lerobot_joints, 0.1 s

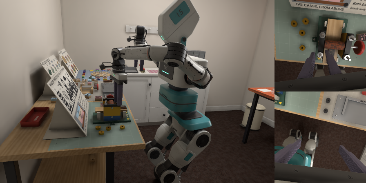R joints 138 57 -90 125 -44 106 -105, 261 -217 1082, 0 0 -100, 0 -100 0, 128. L joints 121 28 -114 90 118 -83 64, 484 136 960, 0 0 -100, 17 -99 0, 34. Torso joints 282. Base. Camera 676 1054 1327, -30 -90 -31, -95 29 5
{"right_j1.pos": 137.8, "right_j2.pos": 56.6, "right_j3.pos": -89.9, "right_j4.pos": 125.3, "right_j5.pos": -44.2, "right_j6.pos": 105.6, "right_j7.pos": -104.6, "right_grip.pos": 100, "left_j1.pos": 121.2, "left_j2.pos": 27.8, "left_j3.pos": -113.9, "left_j4.pos": 89.8, "left_j5.pos": 117.7, "left_j6.pos": -82.9, "left_j7.pos": 64.2, "left_grip.pos": 26, "t1.pos": 282.4, "forward.pos": 0.0, "left.pos": 0.0, "turn_left.pos": 0.0}

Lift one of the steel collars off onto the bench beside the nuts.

{"right_j1.pos": 137.8, "right_j2.pos": 56.6, "right_j3.pos": -89.9, "right_j4.pos": 125.3, "right_j5.pos": -44.2, "right_j6.pos": 105.6, "right_j7.pos": -104.6, "right_grip.pos": 100, "left_j1.pos": 121.2, "left_j2.pos": 27.8, "left_j3.pos": -113.9, "left_j4.pos": 89.8, "left_j5.pos": 117.7, "left_j6.pos": -82.9, "left_j7.pos": 64.2, "left_grip.pos": 0, "t1.pos": 282.4, "forward.pos": 0.0, "left.pos": 0.0, "turn_left.pos": 0.0}
